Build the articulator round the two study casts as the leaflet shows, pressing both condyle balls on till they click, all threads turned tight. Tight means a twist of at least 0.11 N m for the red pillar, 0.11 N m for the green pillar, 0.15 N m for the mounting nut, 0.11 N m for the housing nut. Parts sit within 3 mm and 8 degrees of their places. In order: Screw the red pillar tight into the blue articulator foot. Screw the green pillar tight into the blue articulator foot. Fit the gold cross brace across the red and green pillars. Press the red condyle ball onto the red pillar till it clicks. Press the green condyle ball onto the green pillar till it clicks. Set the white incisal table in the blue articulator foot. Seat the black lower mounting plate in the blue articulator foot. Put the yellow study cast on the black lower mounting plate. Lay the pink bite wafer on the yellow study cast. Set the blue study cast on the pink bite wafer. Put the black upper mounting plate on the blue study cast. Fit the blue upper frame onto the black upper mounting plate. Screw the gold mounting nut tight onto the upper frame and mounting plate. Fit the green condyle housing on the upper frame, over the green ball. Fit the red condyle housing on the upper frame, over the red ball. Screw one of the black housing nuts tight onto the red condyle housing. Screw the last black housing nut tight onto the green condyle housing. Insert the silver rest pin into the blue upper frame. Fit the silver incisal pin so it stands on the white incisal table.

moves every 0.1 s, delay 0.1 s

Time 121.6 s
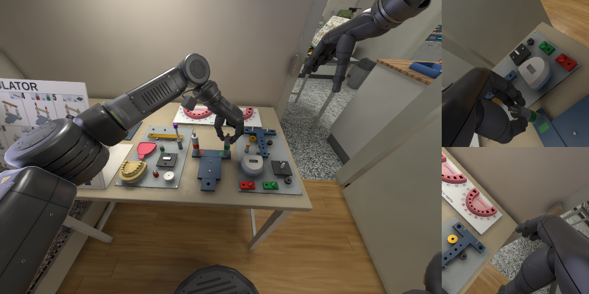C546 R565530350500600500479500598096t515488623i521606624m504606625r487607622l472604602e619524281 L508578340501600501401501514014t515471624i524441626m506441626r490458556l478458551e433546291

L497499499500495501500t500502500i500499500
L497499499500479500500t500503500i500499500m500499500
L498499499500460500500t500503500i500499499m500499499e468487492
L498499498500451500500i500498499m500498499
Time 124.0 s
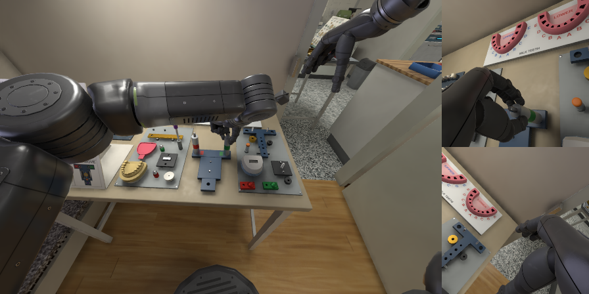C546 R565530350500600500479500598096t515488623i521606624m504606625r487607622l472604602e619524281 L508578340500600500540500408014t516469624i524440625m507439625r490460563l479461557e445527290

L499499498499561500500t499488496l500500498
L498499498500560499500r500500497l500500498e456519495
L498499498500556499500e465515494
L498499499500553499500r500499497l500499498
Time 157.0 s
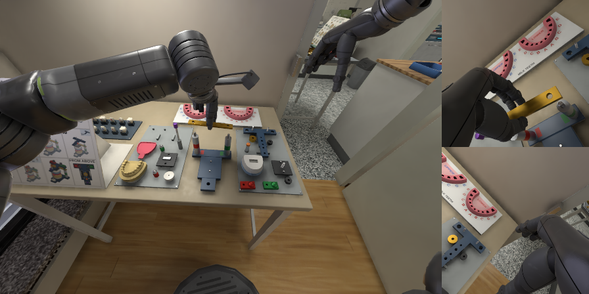C546 R566530350500600500479500598096t515488623i521606624m504606625r487607622l472604602e619524281 L494565342500600500496500400015t515470625i524441626m506439625r490457556l478458550e421529286

L500509498
hold
L499499499
hold
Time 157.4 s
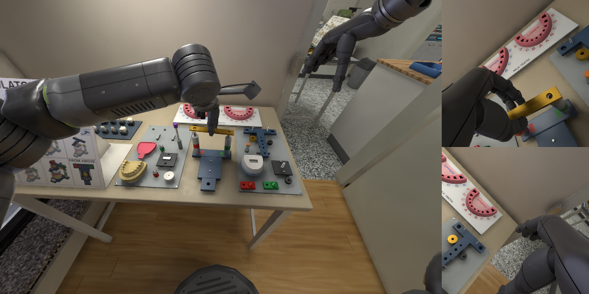C546 R566530350500600500479500598096t515488623i521606624m504606625r487607622l472604602e619524281 L495568340500600499496499400015t515470625i524441626m506439625r490457556l478458550e420531286

hold
L499500499500499499500
L498502500501496497500
L498504500501496497500
L498504499
L499504498
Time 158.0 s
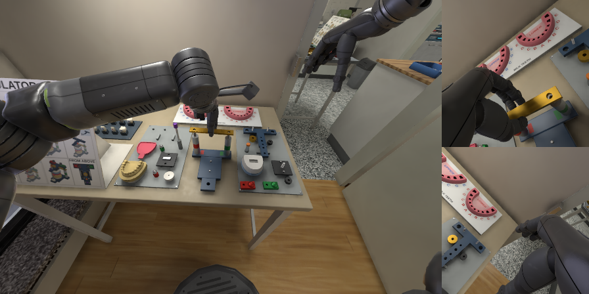C546 R566530350500600500479500598096t515488623i521606624m504606625r487607622l472604602e619524281 L495570340502600500500500400015t515470625i524441626m506439625r490457556l478458550e420532286

L500504499
L500505499
L499505499
L499505498e500500500
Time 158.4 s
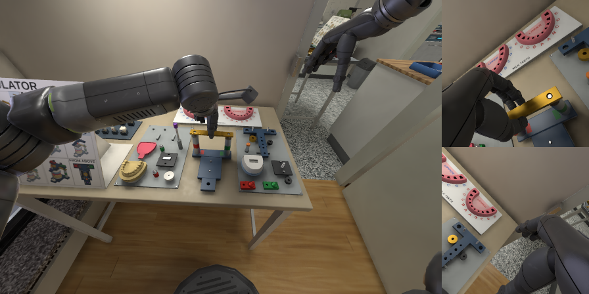C546 R566530350500600500479500598096t515488623i521606624m504606625r487607622l472604602e619524281 L495572341503600500500500400015t515470625i524441626m506439625r490457556l478458550e419533287

L499505499
L499504499
L499503499
hold
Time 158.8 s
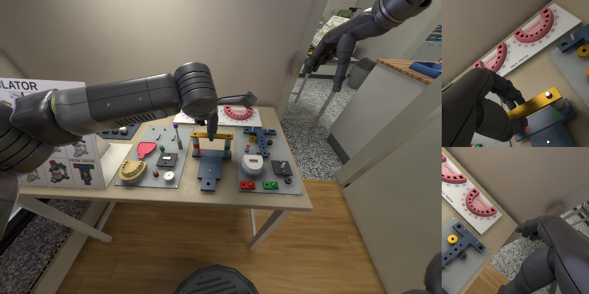C546 R566530350500600500479500598096t515488623i521606624m504606625r487607622l472604602e619524281 L495575340502600500500500400015t515470625i524441626m506439625r490457556l478458550e419534287

hold
L499500499500499500500t502487496i498508497m500504498
Lt500497500i500502500m500501500
Lt500501500i500499500m500499500
Lt500501500i500498500m500498500
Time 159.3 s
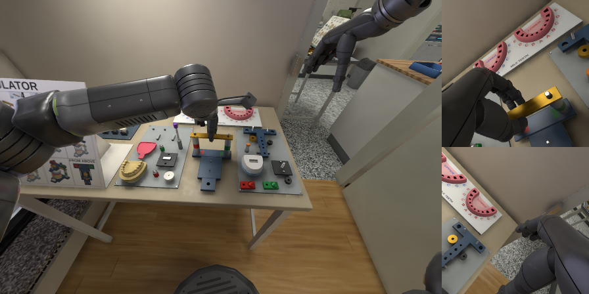C546 R566530350500600500479500598096t515488623i521606624m504606625r487607622l472604602e619524281 L495575341503600500501500400015t515470625i524440626m506439625r490457556l478458550e419534287

Lt500502500i500498500m500498500
Lt500502500i500497500m500497500
Lt500506499i500492499m500494500r500501502l500501501
Lt500504499r500504504l501502505
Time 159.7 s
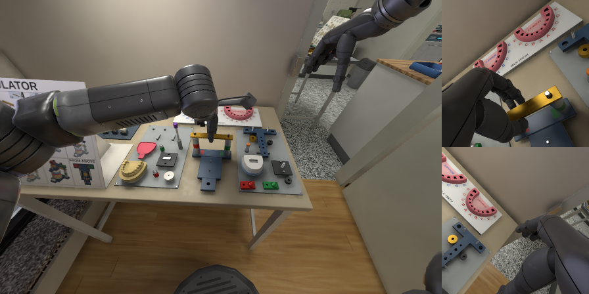C546 R566530350500600500479500598096t515488623i521606624m504606625r487607622l472604602e619524281 L495575341503600500501500400020t515473625i524438626m506437625r490457556l478458550e419534287

Lt500502499r500501505l500501504
Lt500499500i499498500r500501503l501502504
Lr500499505l500501504
Ll501501504
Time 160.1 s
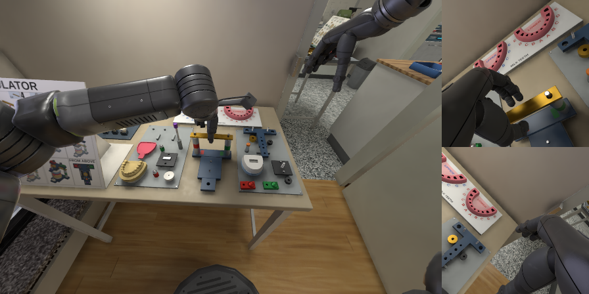C546 R566530350500600500479500598096t515488623i521606624m504606625r487607622l472604602e619524281 L495575341503600500501500400030t515476624i524431625m506431625r490459560l478460554e419534287

Li500501500
Lr500500502
Ll500500501
hold
L500492498r500501501
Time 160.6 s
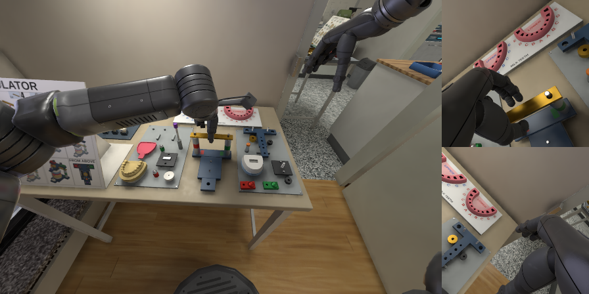C546 R566530350500600500479500598096t515488623i521606624m504606625r487607622l472604602e619524281 L495575341503600500501500400029t515475624i524431625m506431625r490459565l479461559e419534287

L499483498t500499500i500501500m500501500
L496472497500502500500t500498500
L490466494500504500500t501493499i500504499m500503499r500500499l500500499
L479473488500509500500t500498500i500502500m500502500r499500500l501500500
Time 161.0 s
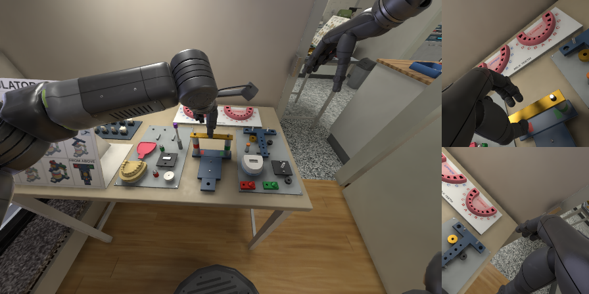C546 R566530350500600500479500598096t515488623i521606624m504606625r487607622l472604602e619524281 L494568340502600500499500400027t515474624i524432625m506432625r490460566l479461559e419531286

L468490482500515500500t500496499i500503499e462500483
L462504479500519500500t499502501i500499501m500499501r500500501l500500501
L460511478500521501500t500498500i500501500m500501500
L461513478500521501500t500502500i500499500m501500500
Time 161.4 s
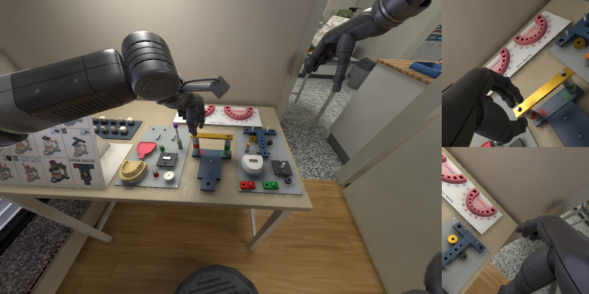C546 R565530350500600500479500598096t515488623i521606624m504606625r487607622l472604602e619524281 L482565333502600500479500402022t515471624i524434625m506433625r490460566l479461560e406531280

L462514479500520500500t500501500m500501500
L462514478500520500500
L462514478500520500500
L462515478500520501500
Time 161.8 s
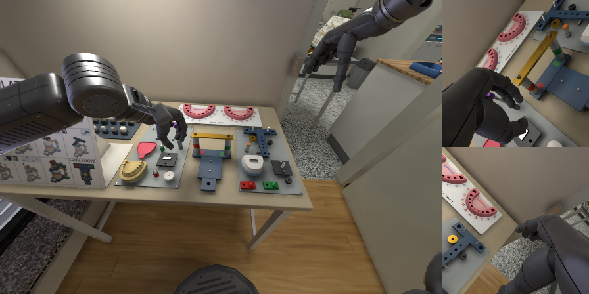C546 R566530350500600500479500598096t515488623i521606624m504606625r487607622l472604602e619524281 L467570325501600500453501412023t515472624i524434625m506434625r490460566l478461560e389539268

L463516479500520501500
L467520482500520501500e477514468
L473525485500518500500
L483527490500512500500
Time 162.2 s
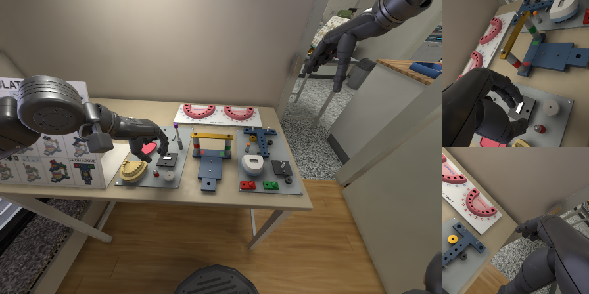C546 R566530350500600500479500598096t515488623i521606624m504606625r487607622l472604602e619524281 L454578318500600500431500428023t515473624i524434625m506434625r490460566l478461560e378546255

L493525495500506500500
L498516499
L500507499
hold
